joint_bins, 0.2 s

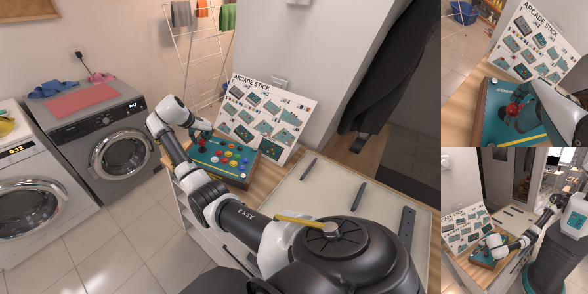R joints 47 1 68 -39 -108 75, 565 -345 114, 0 -1 -100, 1 -100 1, 32, tips 18 24 124, 24 71 125, 6 72 125, -10 41 62, -21 40 56. Torso joints 364. Base. Head -38 42. Camera 72 -54 611, 57 -46 -69, -61 -79 2

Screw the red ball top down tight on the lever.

129 128 127 129 129 128 112 127 129 128 128 128 128 128 130 128 128 128 129 128 128 129 128 128 128 128 128 128
